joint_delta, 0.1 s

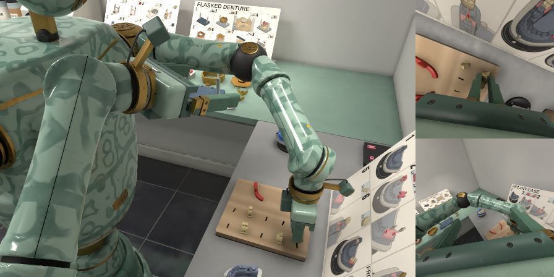R joints 84 38 -44 141 -132 74 24, 370 -2 1287, 43 85 -29, 88 -47 -7, 110. L joints 97 12 -112 68 121 -81 86, 561 76 913, 2 -1 -100, 16 -99 1, 16. Torso joints 346. Base. Camera 548 -469 1533, -29 77 -58, 94 35 0

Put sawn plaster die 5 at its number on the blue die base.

R502499499500499501501500 L542580497627431539474485 B500500500
